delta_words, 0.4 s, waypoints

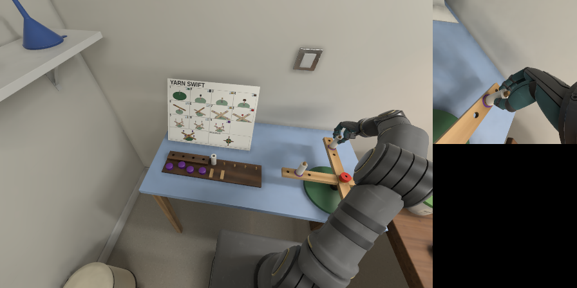R 501 536 481, 1 100 1, 1 -1 100, 17, tips 13 24 104, 18 53 105, 3 54 106. Base. Camera 682, 0 76 65, 100 0 0

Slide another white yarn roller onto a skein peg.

R down 1 tipaway 0 close 14t500502499i500498500m500499499 B500500500
